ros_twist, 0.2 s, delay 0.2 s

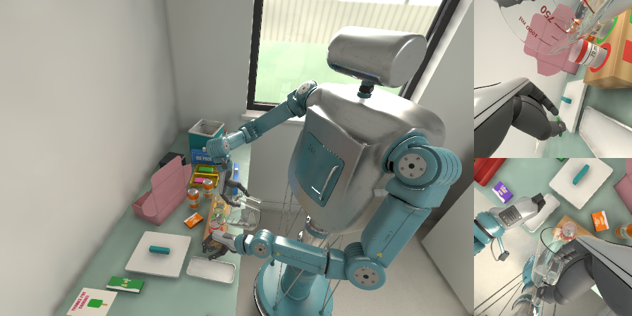R 355 -66 228, -70 47 -53, 56 -8 -82, 42, tips 15 18 125, 21 75 125, 4 76 124. L 511 45 102, 59 1 -80, -54 74 -39, 6, tips 15 -32 124, 16 -62 125, 6 -44 74. Base. Camera 568 497 837, -25 -78 -57, -96 28 4

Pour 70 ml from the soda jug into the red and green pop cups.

right_twist: {linear: {x: 0.011, y: -0.001, z: 0.010}, angular: {x: 0.01, y: 0.12, z: 0.01}}
right_gripper: {position: 0.027}
right_thumb: {thumb_x: 0.000, thumb_y: 0.000, thumb_z: 0.000}
right_index: {index_x: 0.000, index_y: 0.000, index_z: 0.000}
right_middle: {middle_x: 0.000, middle_y: 0.000, middle_z: 0.000}
left_twist: {linear: {x: 0.000, y: 0.000, z: 0.000}, angular: {x: 0.00, y: 0.00, z: 0.00}}
left_gripper: {position: 0.007}
left_thumb: {thumb_x: 0.000, thumb_y: 0.000, thumb_z: 0.000}
left_index: {index_x: 0.000, index_y: 0.000, index_z: 0.000}
left_middle: {middle_x: 0.000, middle_y: 0.000, middle_z: 0.000}
cmd_vel: {linear: {x: 0.000, y: 0.000}, angular: {z: 0.00}}
